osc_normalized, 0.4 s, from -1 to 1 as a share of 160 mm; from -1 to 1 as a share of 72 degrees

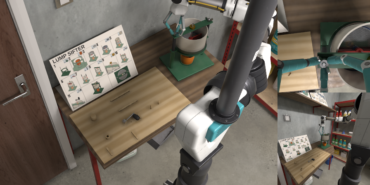R 559 -456 285, 2 1 -100, -68 -74 -2, 14, tips 0 -13 198, 12 7 199, -10 7 198. Base. Camera -273 545 1543, 44 -40 -81, -67 -74 0

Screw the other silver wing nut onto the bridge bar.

[0.001, 0.000, 0.143, -0.005, 0.017, 0.155, 0.81, -0.006, -0.032, 0.007, 0.056, 0.028, 0.019, -0.025, 0.028, 0.009, 0.000, 0.000, 0.000]
